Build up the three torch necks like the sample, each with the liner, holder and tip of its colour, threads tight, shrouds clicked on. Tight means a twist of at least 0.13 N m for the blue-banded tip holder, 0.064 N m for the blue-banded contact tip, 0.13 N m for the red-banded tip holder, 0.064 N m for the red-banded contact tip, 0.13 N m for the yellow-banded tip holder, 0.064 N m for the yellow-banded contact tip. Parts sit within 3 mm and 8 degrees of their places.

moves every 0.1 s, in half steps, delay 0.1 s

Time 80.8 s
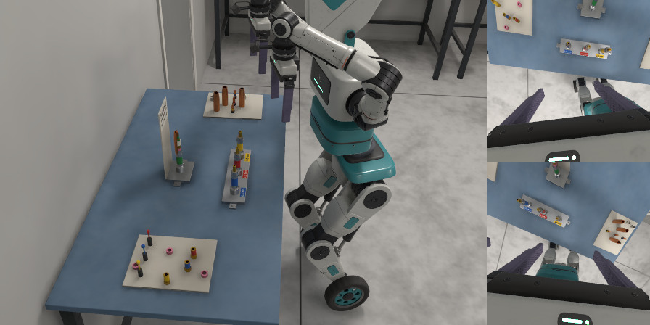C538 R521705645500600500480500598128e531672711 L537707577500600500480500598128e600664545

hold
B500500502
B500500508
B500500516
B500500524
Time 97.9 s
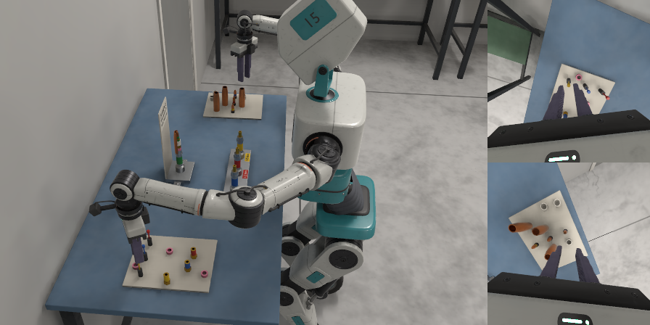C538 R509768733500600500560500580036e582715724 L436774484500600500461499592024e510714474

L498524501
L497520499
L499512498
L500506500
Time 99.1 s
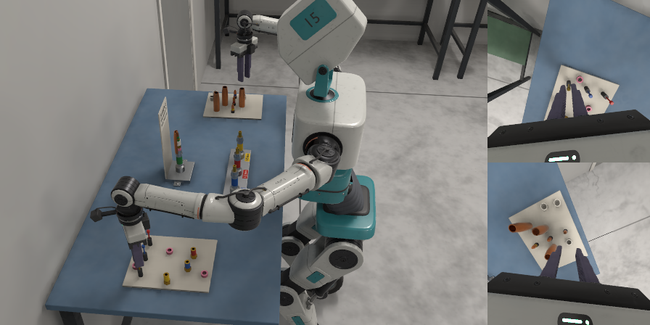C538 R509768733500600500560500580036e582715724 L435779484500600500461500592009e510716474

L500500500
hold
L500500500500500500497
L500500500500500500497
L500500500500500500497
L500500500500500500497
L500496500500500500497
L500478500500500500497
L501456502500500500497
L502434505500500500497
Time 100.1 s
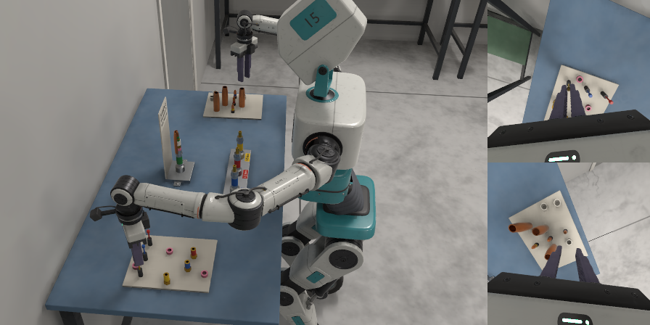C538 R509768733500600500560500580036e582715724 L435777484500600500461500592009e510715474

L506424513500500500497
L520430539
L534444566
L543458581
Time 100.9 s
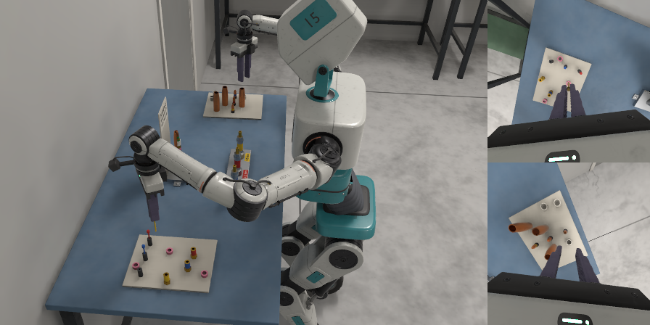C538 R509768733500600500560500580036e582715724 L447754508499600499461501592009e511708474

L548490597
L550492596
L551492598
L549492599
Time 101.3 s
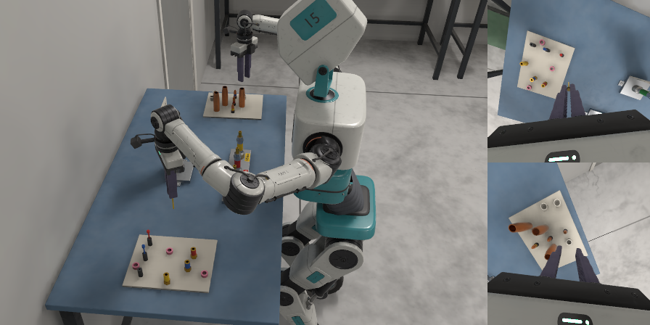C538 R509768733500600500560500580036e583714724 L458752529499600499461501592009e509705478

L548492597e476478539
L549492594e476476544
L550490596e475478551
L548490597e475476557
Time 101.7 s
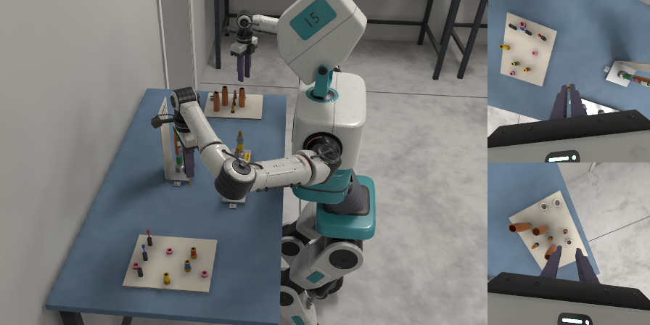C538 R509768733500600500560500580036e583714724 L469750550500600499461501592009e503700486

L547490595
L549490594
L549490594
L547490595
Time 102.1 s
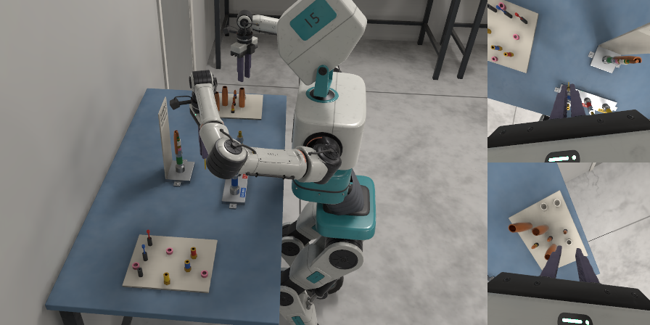C538 R509768733500600500560500580036e583714724 L480747572500600499461501592009e498695501

L548492597
L550492596e496474583
L549490594e503474584
L549490594e506480587
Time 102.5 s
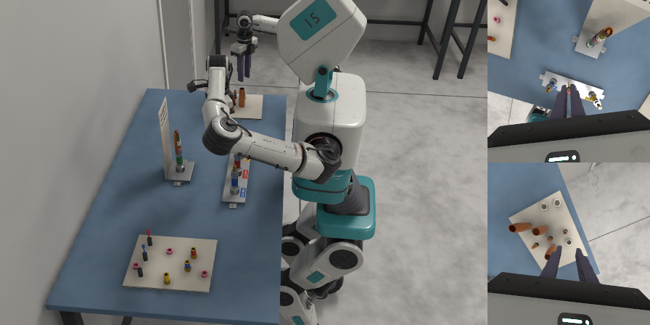C538 R509768733500600500560500580036e583714724 L490745593500600499461501592009e495690520

L547494595e510486590
L546498593e513490588
L543500586e518494580
L533506564
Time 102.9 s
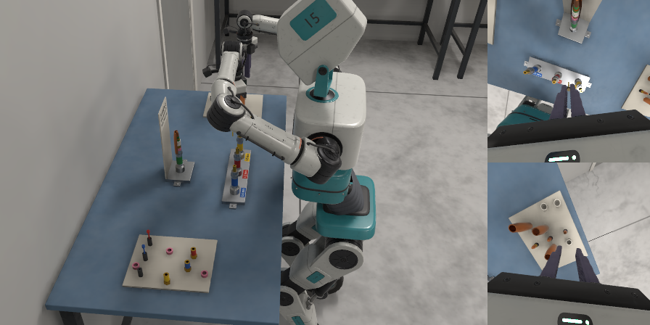C538 R509768733500600500560500580036e583714724 L501744614500600499461501592009e497686540

L520510539
L508510518
L502508505
L501506502
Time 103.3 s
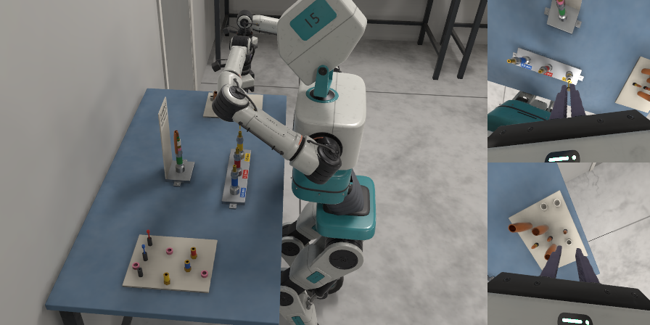C538 R509768733500600500560500580036e583714724 L506746624500600499461501592009e499686550

hold
L500502500
hold
hold
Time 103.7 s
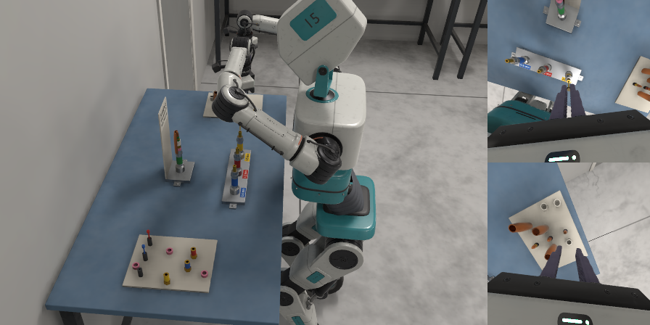C538 R509768733500600500560500580036e583714724 L506747624500600500461500592009e499687550

hold
L500504500
L500510500
L500510500
L500508500
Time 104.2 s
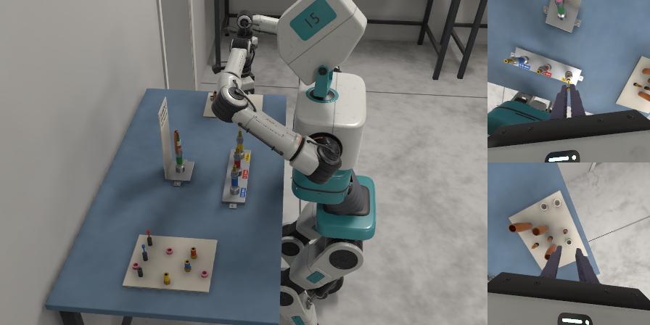C538 R509768733500600500560500580036e583714724 L506748624500600500461500592009e499687550

hold
L500502500
hold
hold
L500522500
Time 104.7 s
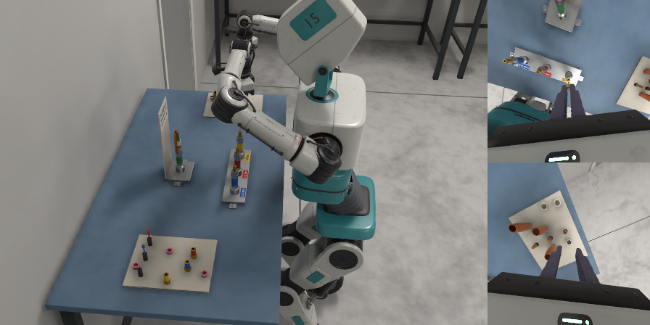C538 R509768733500600500560500580036e583714724 L506749624500600500461500592009e499687550

L500544500
L500552500
L500550500
L500536500
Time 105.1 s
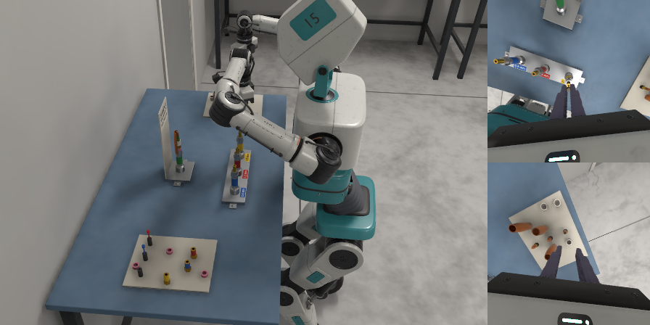C538 R509768733500600500560500580036e583714724 L506758624500600500461500592009e497691550

L500518500502500499512
L500506500
L500504500
hold
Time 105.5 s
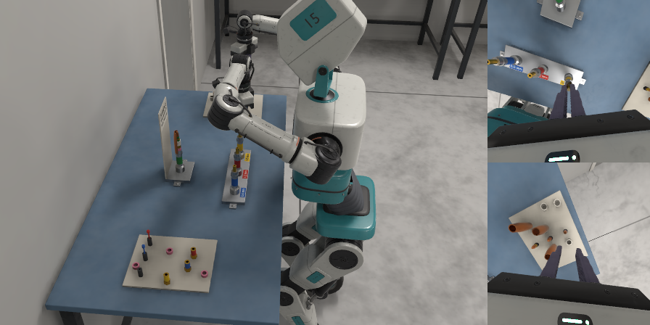C538 R509768733500600500560500580036e583714724 L506762624500600500461500592014e496693550

hold
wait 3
L498478495500502500500
L494460487500506500515
L484458464500508500500
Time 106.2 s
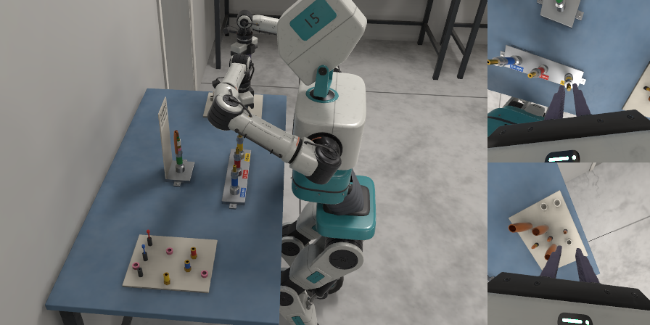C538 R509768733500600500560500580036e583714724 L506760624500600500462500592021e496693549

L472468438498508501500
L463486418500508500500e488494420
L459504409500508500500
L457516405498508501500
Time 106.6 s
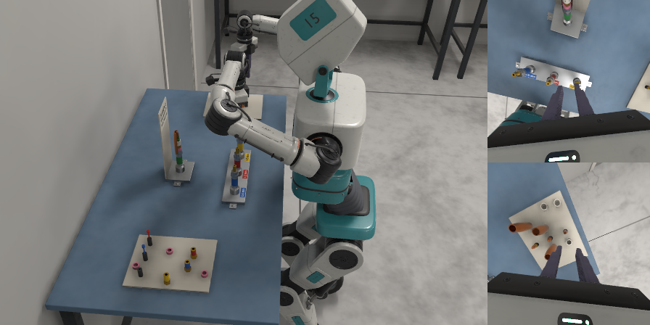C538 R509768733500600500560500580036e583714724 L500754612500600500467500595036e494690536

L457524405497508499500
L457526405497508499500
L457524405498508501500
L460524406500508500500e515522412
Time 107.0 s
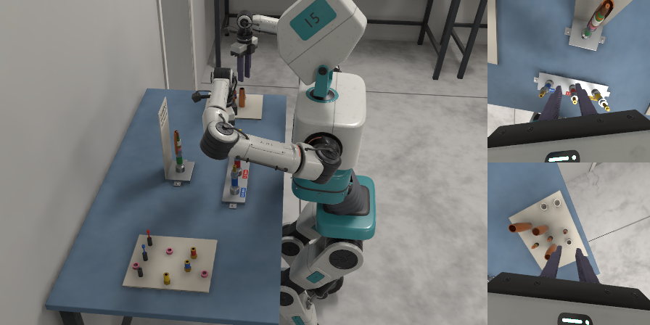C538 R509768733500600500560500580036e583714724 L491758590500600500473500596036e493696515

L458522407499508498500
L458522407497508499500
L458524407498508501500
L458524407498508501500
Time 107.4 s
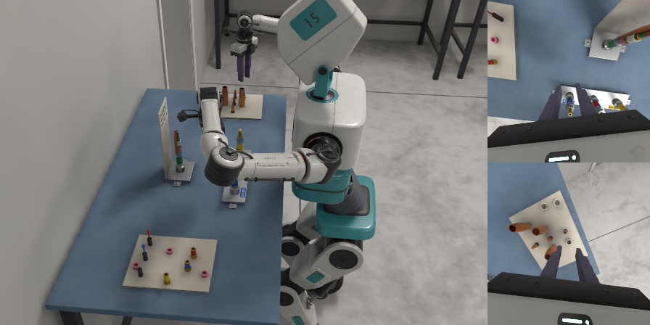C538 R509768733500600500560500580036e583714724 L482763569500600500480500598036e497702496

L459524404498508501500
L457522405498508501500e538520439
L458524407498508501500e538516448
L456524408500508500500
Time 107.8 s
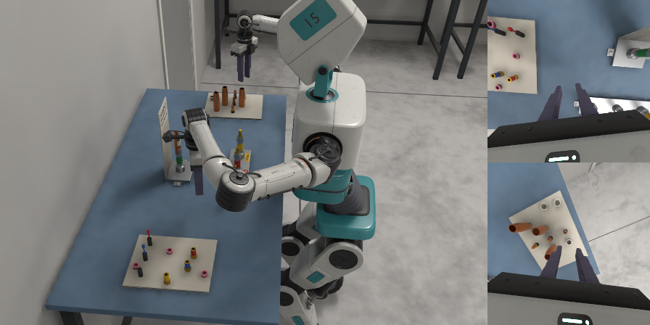C538 R509768733500600500560500580036e583714724 L473769548500600500486500599036e505708481

L458524407500508500500
L458522407498508501500
L458522407498508501500
L459524409498508501500
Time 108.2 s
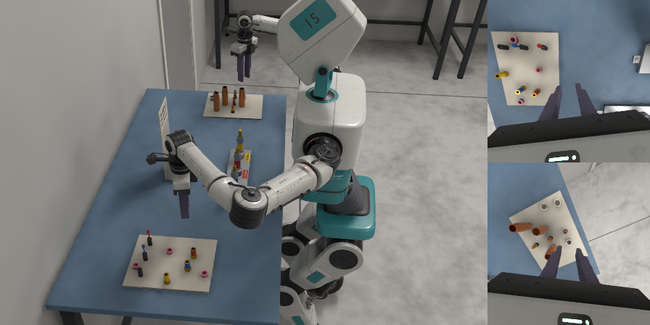C538 R509768733500600500560500580036e583714724 L463774527500600501492499600036e513713471

L461524414498508501500
L470520433498508501500
L478516457499508503500
L490512478499506503500e506500495
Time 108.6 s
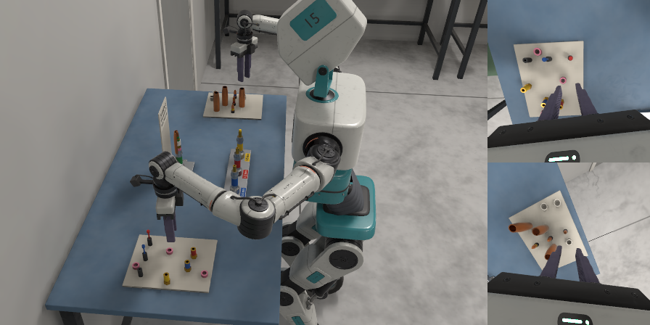C538 R509768733500600500560500580036e583714724 L455779509501600500499500600036e517716467

L497510493498504501500e502494499
hold
hold
L500500500
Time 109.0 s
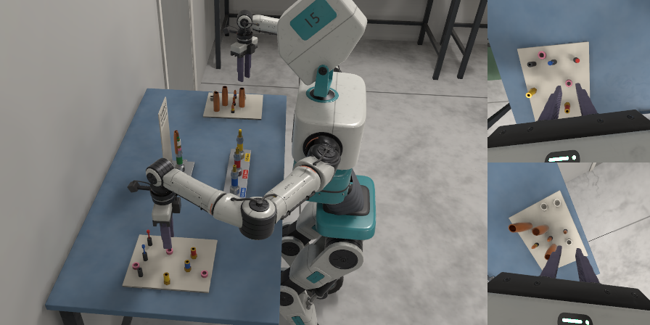C538 R509768733500600500560500580036e583714724 L454781506500600500502500600036e518716467

hold
L500504500
L500520500
L498540501
L498546501
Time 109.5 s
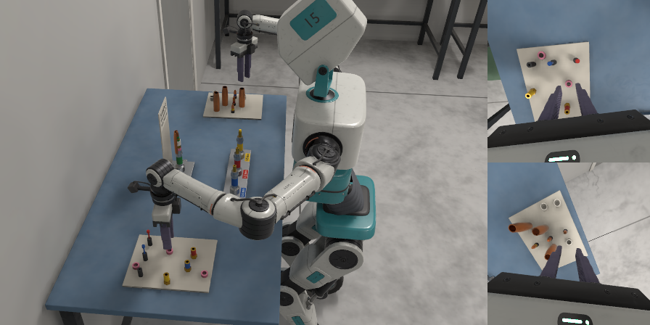C538 R509768733500600500560500580036e583714724 L454783506500600500502500600036e518717467

L498542501
L500528500
L500514500
hold
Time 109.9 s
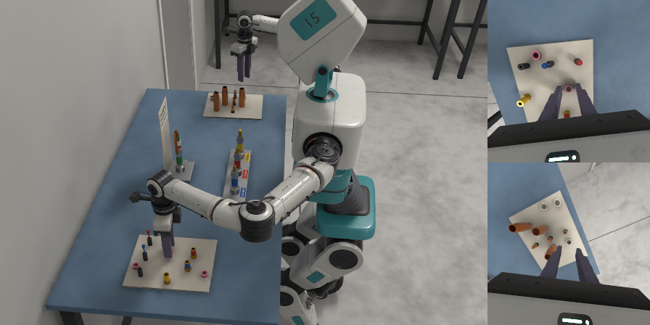C538 R509768733500600500560500580036e583714724 L453792506500600500502500600036e517719467

hold
L500500500500500500477
hold
hold
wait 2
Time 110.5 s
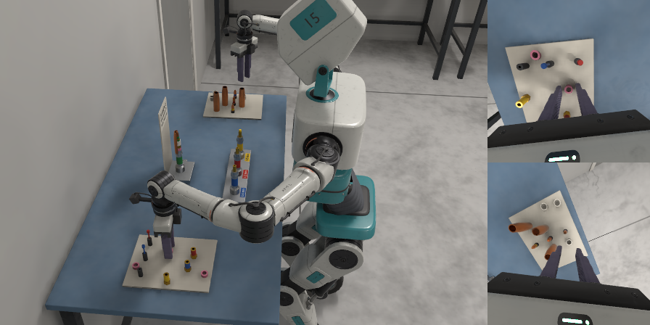C538 R509768733500600500560500580036e583714724 L454792506500600500502500600030e517719467

hold
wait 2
L505492511500500500490
L511482526
L522474549
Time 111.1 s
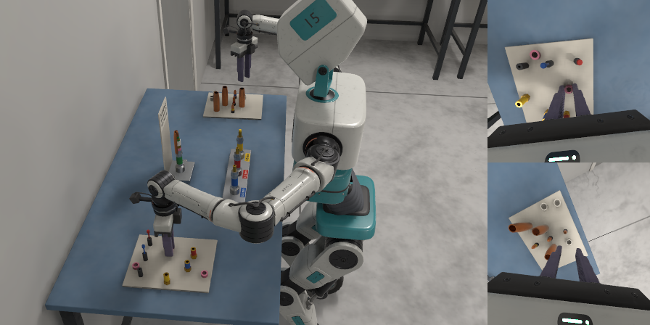C538 R509768733500600500560500580036e583714724 L454792507500600500502500600020e517719467

L532472571
L538470584
L540470589502500499500e474482525
L542470593e473476528
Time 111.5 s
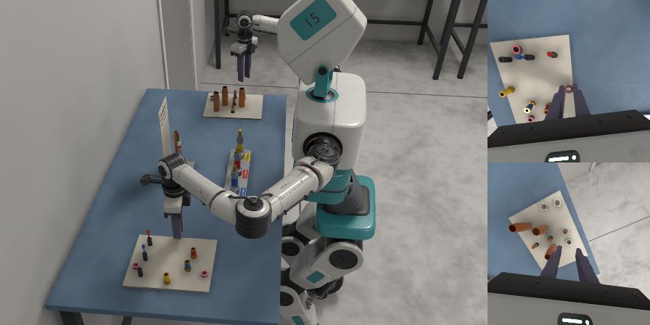C538 R509768733500600500560500580036e583714724 L460786522499600499502501600020e514717470

L542470593e467482534
L542470593e462482543
L541470591
L541468591
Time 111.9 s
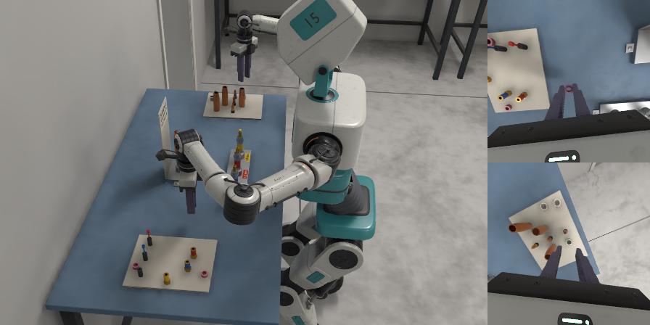C538 R509768733500600500560500580036e583714724 L469779542499600500502500600020e507713477

L542470593
L542470593
L541470591e468472569
L541470591e471470577
